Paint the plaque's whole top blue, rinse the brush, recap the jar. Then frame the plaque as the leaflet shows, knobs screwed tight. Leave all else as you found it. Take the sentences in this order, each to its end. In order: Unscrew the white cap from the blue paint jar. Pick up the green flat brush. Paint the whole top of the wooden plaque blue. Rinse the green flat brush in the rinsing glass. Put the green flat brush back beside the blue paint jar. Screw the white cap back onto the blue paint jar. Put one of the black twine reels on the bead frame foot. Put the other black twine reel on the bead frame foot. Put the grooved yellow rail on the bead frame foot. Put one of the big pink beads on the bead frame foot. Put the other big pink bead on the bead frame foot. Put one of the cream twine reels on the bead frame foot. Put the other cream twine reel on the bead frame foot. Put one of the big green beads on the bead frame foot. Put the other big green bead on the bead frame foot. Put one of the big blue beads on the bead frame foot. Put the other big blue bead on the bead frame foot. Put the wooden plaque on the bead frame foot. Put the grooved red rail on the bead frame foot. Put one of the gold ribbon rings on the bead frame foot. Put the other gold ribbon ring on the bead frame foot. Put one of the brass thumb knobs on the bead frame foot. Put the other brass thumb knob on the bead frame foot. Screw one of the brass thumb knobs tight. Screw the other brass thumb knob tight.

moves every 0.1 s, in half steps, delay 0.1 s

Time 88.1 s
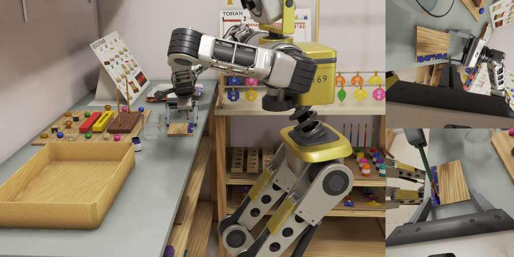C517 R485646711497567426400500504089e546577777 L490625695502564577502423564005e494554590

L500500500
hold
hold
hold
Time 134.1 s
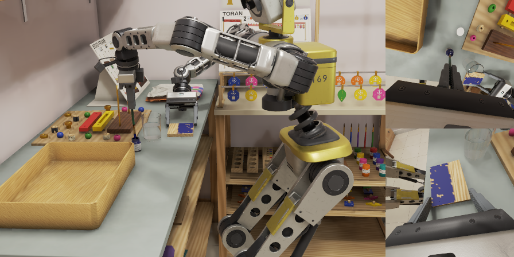C517 R485646711497567426400500504089e546577777 L449608650501598517503483598005e496547586

L518472522511500500500
L534466543517500499500
L547460558523500499500
L558464570528500499500
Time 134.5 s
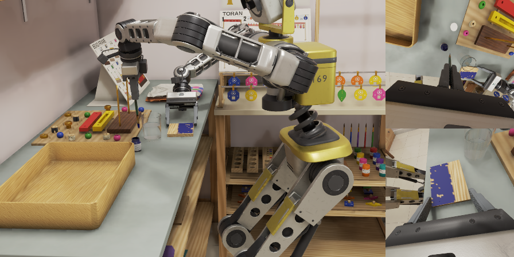C517 R485646711497567426400500504089e546577777 L455601656501596527503473596005e498544584

L562474577531500499500
L564492581531500499500
L562510580532500497500
L556536572534500499500
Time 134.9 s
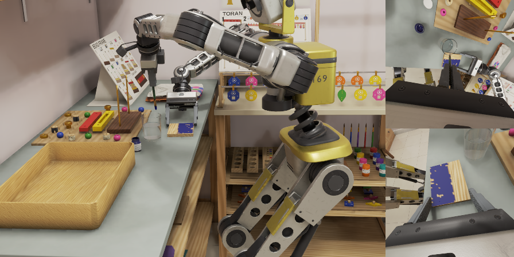C517 R485646711497567426400500504089e546577777 L470598676502586551502449586005e498545582

L547558561534500499500
L537576548531500499500e483548498
L531584540528500499500e483552501
L522578537525500499500
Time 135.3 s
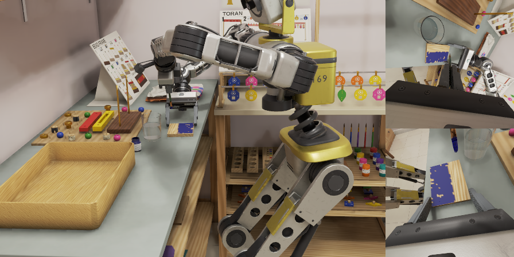C517 R485646711497567426400500504089e546577777 L478610686502573568502432573005e494555581

L515566536520500499500
L507550534510500501500
L501532528504500501500
L499514516
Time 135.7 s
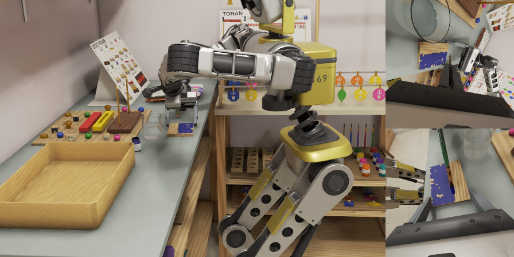C517 R485646711497567426400500504089e546577777 L481624695503564577502423564005e492564586

L499504504
hold
hold
hold
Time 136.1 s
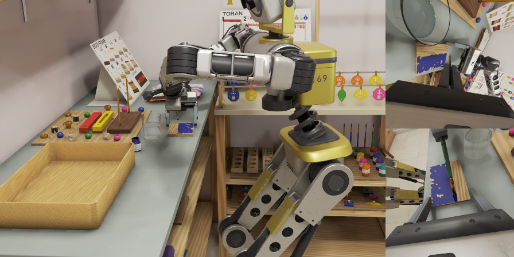C517 R485646711497567426400500504089e546577777 L481624695503564577502423564005e492564586

hold
hold
hold
hold
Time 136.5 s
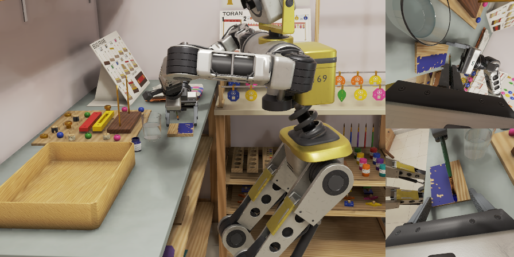C517 R485646711497567426400500504089e546577777 L481624695503564577502423564005e492564586

hold
hold
hold
hold
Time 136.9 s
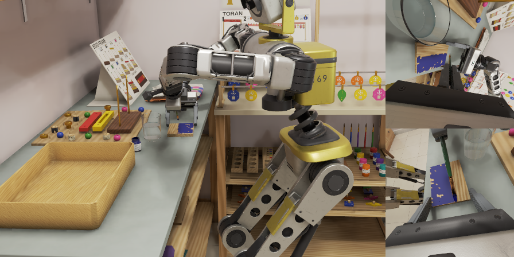C517 R485646711497567426400500504089e546577777 L481624695503564577502423564005e492564586

hold
hold
hold
hold
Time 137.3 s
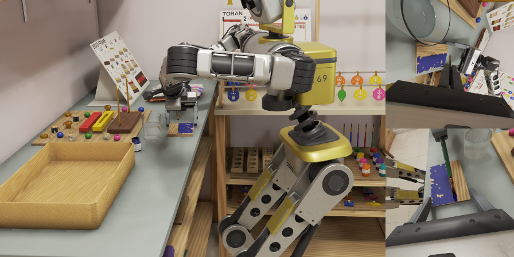C517 R485646711497567426400500504089e546577777 L481624695503564577502423564005e492564586

hold
hold
hold
hold
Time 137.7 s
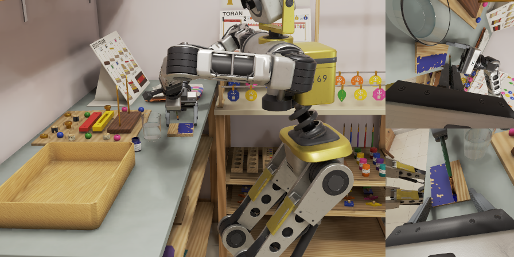C517 R485646711497567426400500504089e546577777 L481624695503564577502423564005e492564586

hold
hold
hold
hold
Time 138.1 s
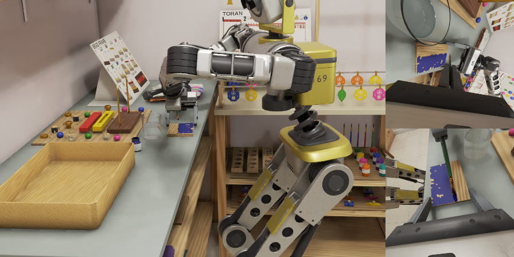C517 R485646711497567426400500504089e546577777 L481624695503564577502423564005e492564586

hold
hold
hold
hold
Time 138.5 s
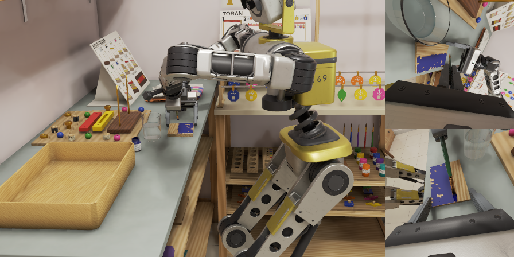C517 R485646711497567426400500504089e546577777 L481624695503564577502423564005e492564586

hold
hold
hold
L500508500
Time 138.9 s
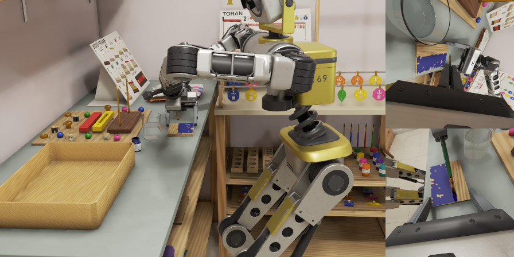C517 R485646711497567426400500504089e546577777 L481624695503564577502423564005e492564586

L501514499499500501500
L501516499
L501516499
L500510497
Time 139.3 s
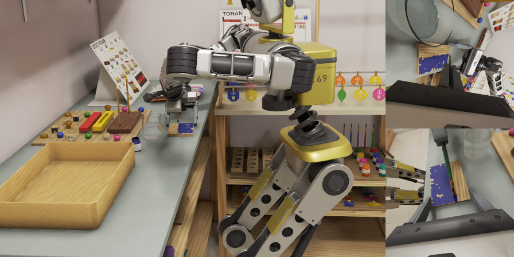C517 R485646711497567426400500504089e546577777 L481627695502564576502424564005e492565587

L500506492
L499504483
L499502477
L498504473
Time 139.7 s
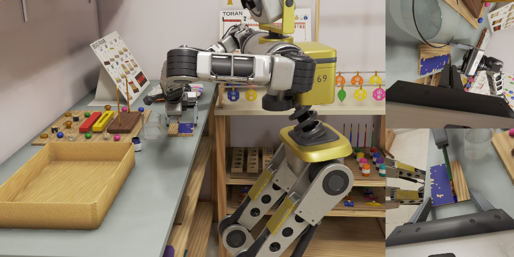C517 R485646711498567426400500503089e545577777 L481628693502563578502422562005e492566584

L499504475
L498504476
L499504477
L499504477
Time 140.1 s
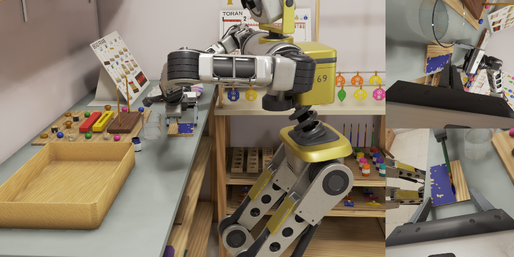C517 R485646711498567426400500503089e545577777 L481627688502563578502422563005e492566579

L498504476
L498504476
L499504477
L499504477
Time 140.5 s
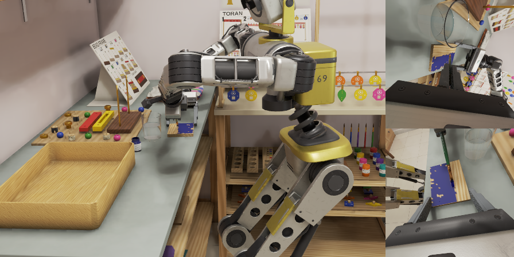C517 R485646711497567426400500504089e546577777 L481627684502563578502422563005e493567575

L499504475
L499506475
L499504477
L499504477
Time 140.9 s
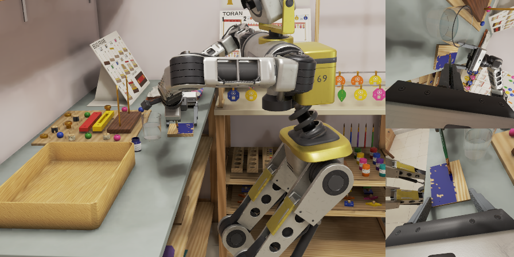C517 R485646711497567426400500504089e546577777 L481627679502563578502422563005e495568570

L498504476
L498504476
L498504476
L498504476
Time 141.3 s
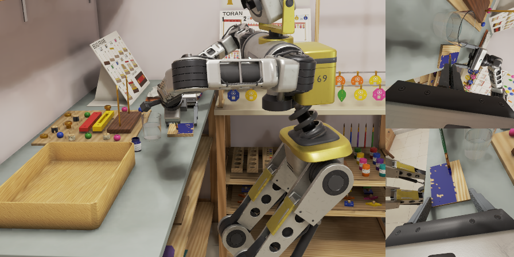C517 R485646711497567426400500504089e546577777 L481627674502563578502422563005e496569565

L498504476
L499504477
L499504477
L499504477
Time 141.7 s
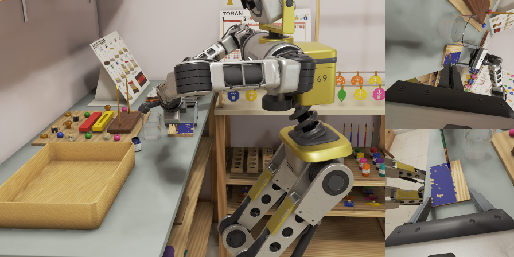C517 R485646711497567426400500504089e546577777 L481627670502563578502422563005e498570561

L499506475
L499506475
L499504477
L498494485
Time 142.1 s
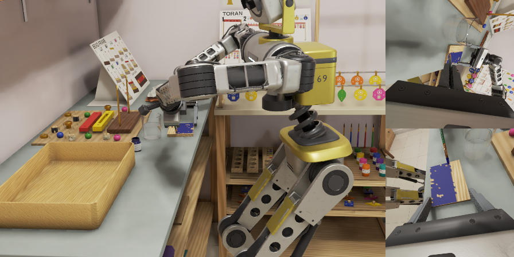C517 R485646711497567426400500504089e546577777 L480628665502562578502422562005e500571556

L498484493
L498484511
L500494530
L497500550
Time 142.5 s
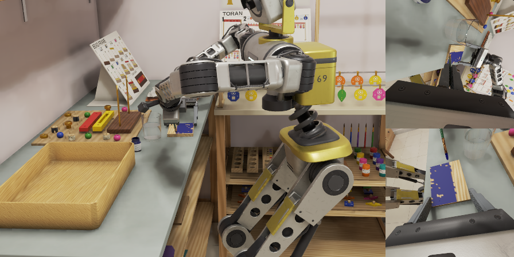C517 R485646711497567426400500504089e546577777 L480625665502565576502424565005e499568559

L498502567
L500502579
L497502585
L497502582
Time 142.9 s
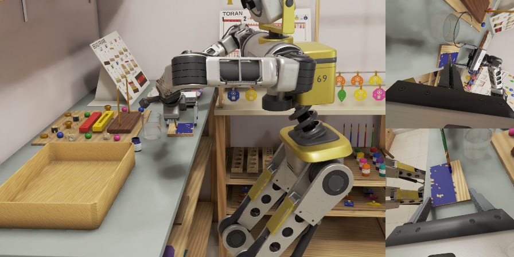C517 R485646711497567426400500504089e546577777 L480626683503565576502424565005e493566575

L498502572
L499508548
L499512524
L500510506
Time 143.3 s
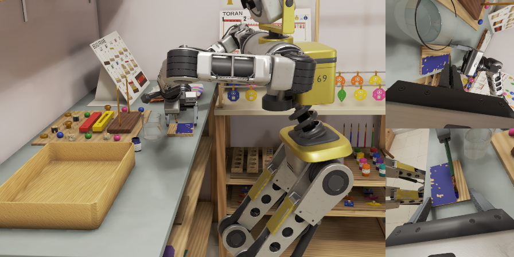C517 R485646711497567426400500504089e546577777 L480627695502564577502423564005e491567586

L500508494
L499504483
L499504477
L498504473
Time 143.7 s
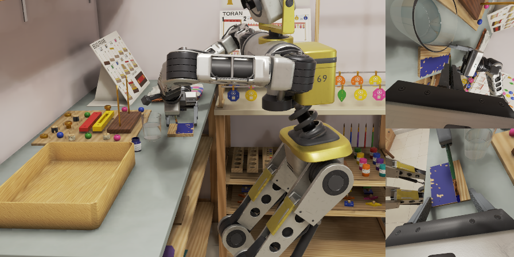C517 R485646711498567426400500503089e545577777 L480628693502562578502422562005e492568584

L499504475
L499504475
L499504475
L499506475
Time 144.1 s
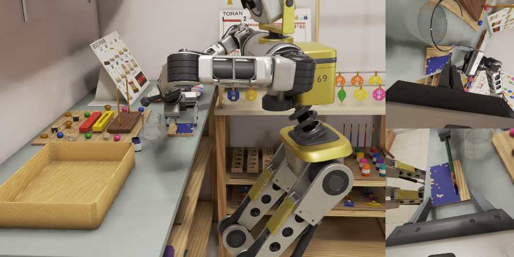C517 R485646711498567426400500503089e545577777 L480627689502563578502422563005e492568579

L501506476
L501504476
L499504475
L499504475
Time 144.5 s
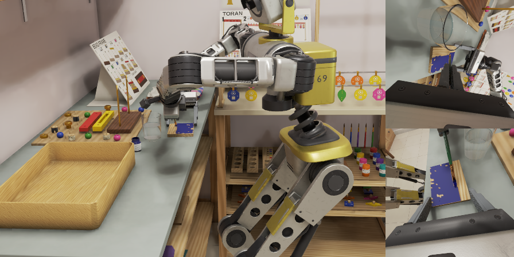C517 R485646711497567426400500503089e545577777 L479627684502563578502422563005e493568574

L499506475
L498506476
L498504476
L499504475
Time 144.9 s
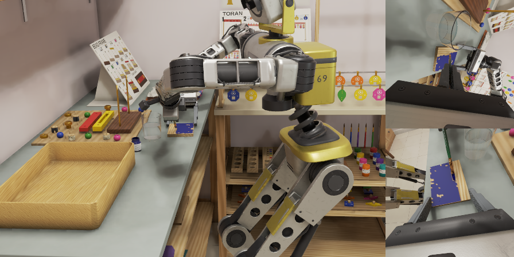C517 R485646711497567426400500504089e545577777 L479627679502563578502422563005e495569570

L501506476
L501506476
L499506475
L499504475
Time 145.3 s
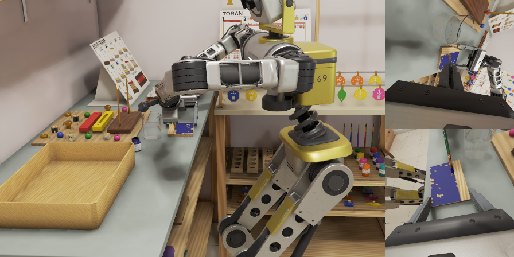C517 R485646711497567426400500504089e545577777 L479627675502563578503422563005e496570565

L501504476
L499504477
L498504476
L499506475
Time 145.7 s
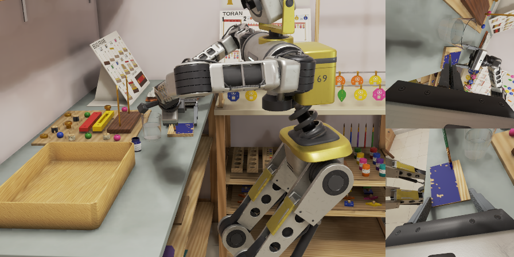C517 R485646711497567426400500504089e545577777 L479627670502563578502422563005e498571561

L499506475
L499504475
L499502477
L499494483
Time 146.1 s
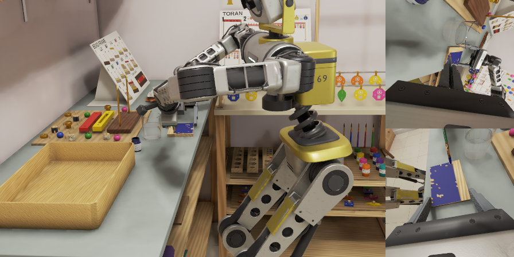C517 R485646711497567426400500504089e546577777 L479627665502563578502422563005e500571557

L500486489
L500486497
hold
hold
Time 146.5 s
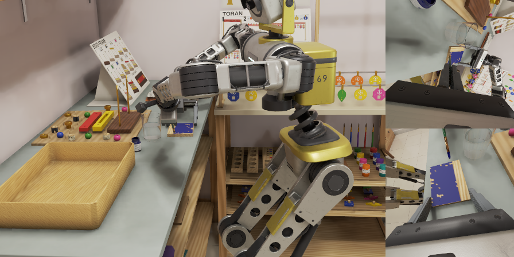C517 R485646711497567426400500504089e546577777 L479625663502565576502424565005e501569556

L500500500
hold
hold
hold
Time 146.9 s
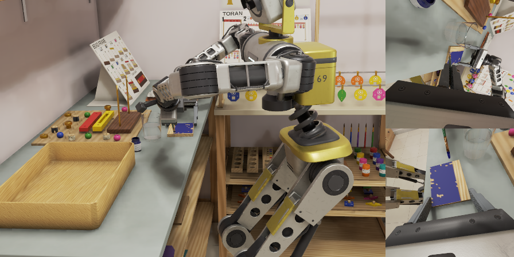C517 R485646711497567426400500504089e546577777 L479625663502565576502424564005e501569556

L500500503
L500500514
L500500530
L497502550
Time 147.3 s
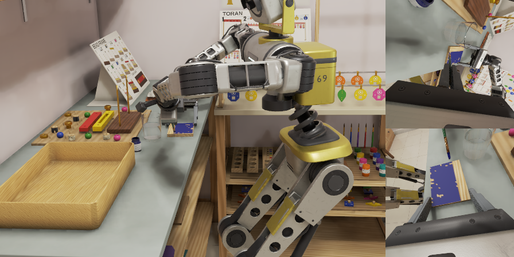C517 R485646711497567426400500504089e546577777 L479625666502564576502424564005e499569559

L498502567
L498502578
L499500584
L498500581
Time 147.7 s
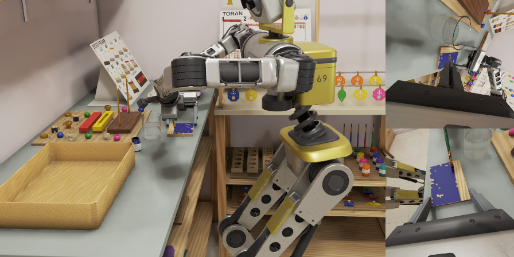C517 R485646711497567426400500504089e546577777 L478626683503565576502424565005e493567575

L498502572
L499510548
L499514524
L500510506
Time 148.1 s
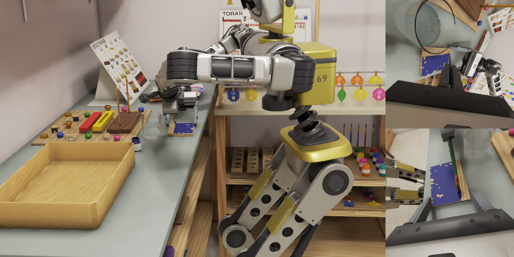C517 R485646711497567426400500504089e546577777 L478627694502564577502423564005e491568586

L500508494
L498504485
L498502476
L498504473
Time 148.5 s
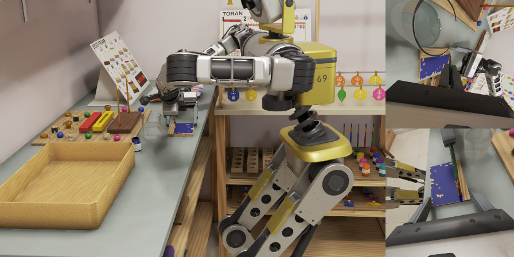C517 R485646711498567426400500503089e545577777 L478627694502563578502422563005e492569583

L499504475
L501504476
L499506475
L499506475
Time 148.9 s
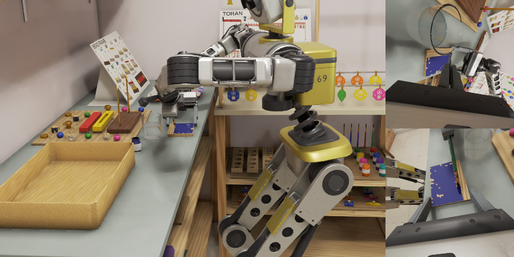C517 R485646711498567426400500503089e545577777 L478627689502563578502422563005e492569579

L499506475
L501506476
L501506476
L499504475
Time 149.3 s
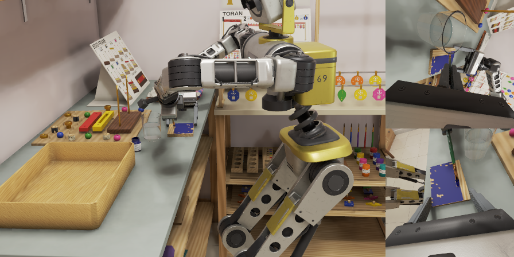C517 R485646711498567426400500503089e545577777 L478627684502562578502422562005e493570574

L499504475
L498506476
L499506477
L501506476
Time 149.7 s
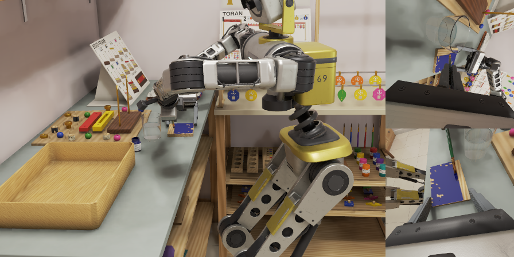C517 R485646711498567426400500503089e545577777 L478627679502563578502422562005e495571570

L499504475
L499504475
L499506475
L499506475
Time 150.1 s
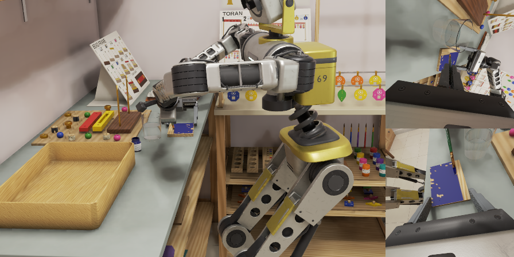C517 R485646711498567426400500503089e545577777 L477627675502563578502422563005e496571565

L499506475
L498504476
L498506476
L501506476
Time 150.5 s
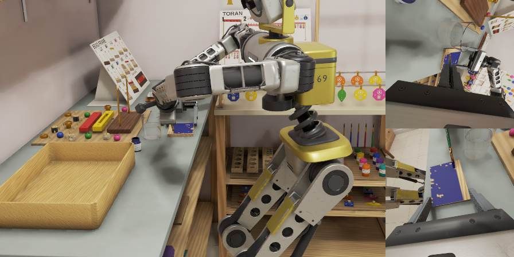C517 R485646711498567426400500503089e545577777 L477627670502563578502422563005e498572561

L501506476
L499504475
L498504476
L499494483
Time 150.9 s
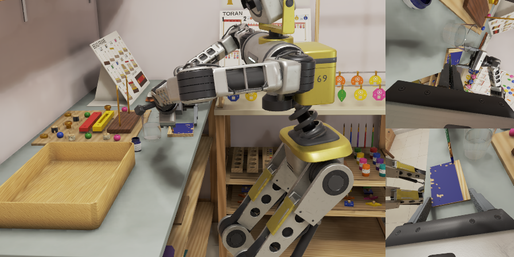C517 R485646711498567426400500503089e545577777 L477627665502563578502422563005e500573557

L500486489
L500486497
hold
hold
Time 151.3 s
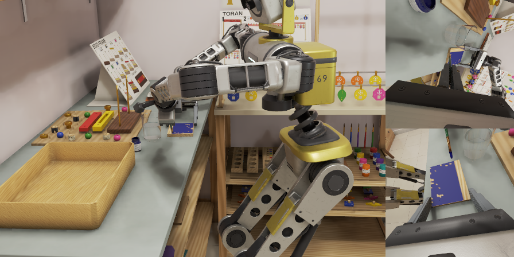C517 R485646711497567426400500504089e546577777 L477625663502565576502424565005e500570557

hold
hold
hold
hold
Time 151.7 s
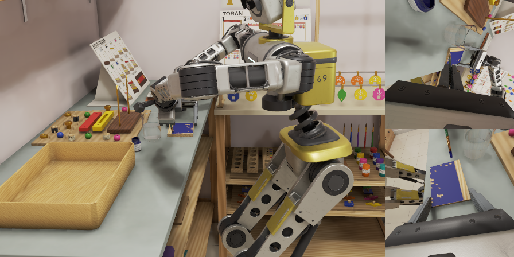C517 R485646711497567426400500504089e546577777 L477625664502565576502424564005e500570557

hold
L499484499497500500500
L496468496494500500500
L486458492484500499500
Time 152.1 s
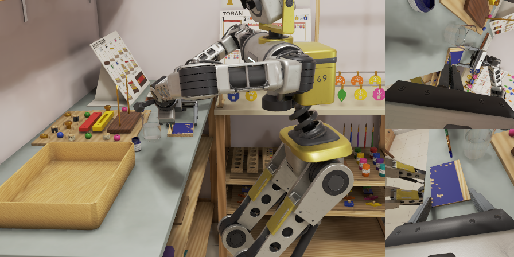C517 R485646711497567426400500504089e546577777 L477623663502566576502424565005e501567557

L477452487475500501500
L473448485469500501500
L468450484466500501500
L461458480466500501500
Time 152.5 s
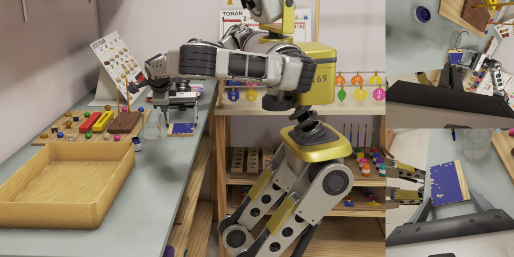C517 R485646711497567426400500504089e546577777 L471612660502579561503439579005e500554564

L455468477466500501500
L448482473466500501500
L441494472466500501500
L440500471469500501500
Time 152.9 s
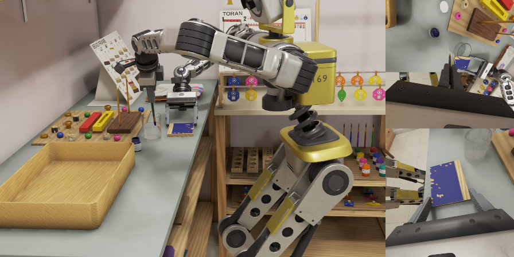C517 R485646711497567426400500504089e546577777 L461606655501592539503461592005e499547575

L444502472470500502500
L457502479476500502500
L471504487483500501500
L486516495
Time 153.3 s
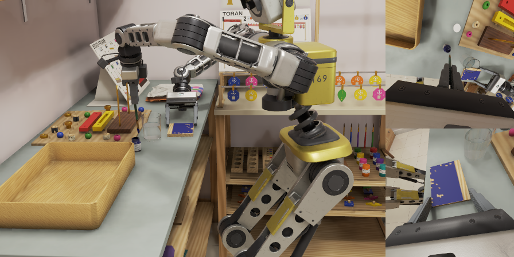C517 R485646711497567426400500504089e546577777 L449607649501598518503482598005e497547586

L494528503
L499536507
L502542507
L502540507
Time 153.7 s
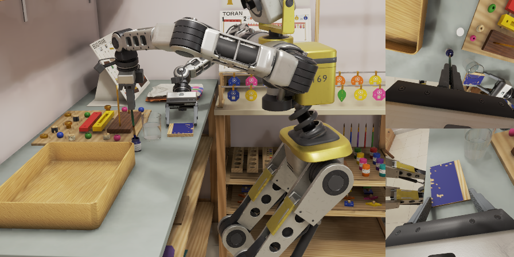C517 R485646711497567426400500504089e546577777 L449613650501598517503483598005e495550587

L500532506
L500518503
L499502501
L499486499
